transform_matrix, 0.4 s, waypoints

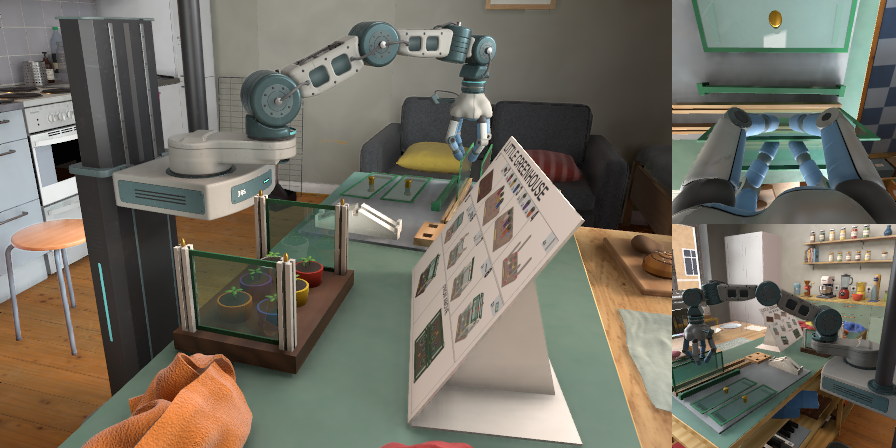R 595 426 924, 0 2 -100, 69 72 1, 26, tips 0 -23 157, 23 0 157, 0 22 158, -22 0 158. Base. Camera 795 -989 1234, -35 87 -35, 93 38 1
matrix: -0.722 0.692 -0.004 0.595 0.692 0.722 0.019 0.426 0.016 0.011 -1.000 0.924; gripper: 0.026; thumb: 0.000 -0.023 0.157; index: 0.023 0.000 0.157; middle: 0.000 0.022 0.158; ring: -0.022 0.000 0.158
base: 0.000 0.000 0.000

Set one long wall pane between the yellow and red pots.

matrix: -0.722 0.692 0.003 0.593 0.692 0.722 0.023 0.434 0.014 0.019 -1.000 0.917; gripper: 0.027; middle: 0.000 0.023 0.158; ring: -0.022 0.000 0.157
